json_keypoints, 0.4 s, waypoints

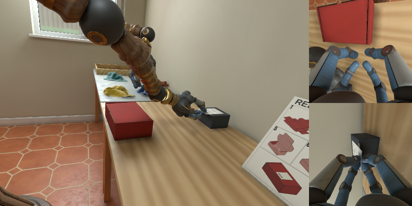R 987 111 79, 94 7 -34, -29 69 -66, 4, tips 0 -12 179, 12 0 179, 0 12 180, -12 0 180. L 686 258 166, -12 -36 -93, -79 61 -13, 29, tips 0 30 179, 22 0 172, 0 -19 169, -21 0 171. Base. Camera 490 -640 380, 28 91 -31, 96 -26 10
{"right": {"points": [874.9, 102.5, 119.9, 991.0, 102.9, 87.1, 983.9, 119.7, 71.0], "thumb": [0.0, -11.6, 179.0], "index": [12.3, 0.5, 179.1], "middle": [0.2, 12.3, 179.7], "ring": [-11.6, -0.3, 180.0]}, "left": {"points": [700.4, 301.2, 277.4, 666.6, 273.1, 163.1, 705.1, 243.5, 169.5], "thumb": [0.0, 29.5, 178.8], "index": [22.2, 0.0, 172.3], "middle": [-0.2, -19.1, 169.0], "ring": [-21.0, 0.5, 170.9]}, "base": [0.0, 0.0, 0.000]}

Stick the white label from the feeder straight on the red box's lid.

{"right": {"points": [873.9, 102.2, 123.6, 989.2, 104.0, 88.9, 983.3, 117.7, 75.6], "thumb": [0.0, -0.4, 172.0], "index": [-5.1, -0.6, 167.7], "middle": [-0.8, -7.3, 167.2], "ring": [9.8, -0.3, 166.5]}, "left": {"points": [700.7, 301.1, 277.2, 666.0, 273.7, 162.8, 706.1, 242.7, 169.5], "thumb": [0.0, 29.4, 178.7], "index": [24.4, 0.0, 174.5], "middle": [-0.2, -21.9, 171.7], "ring": [-22.5, 0.5, 172.4]}, "base": [0.1, 0.0, 0.000]}
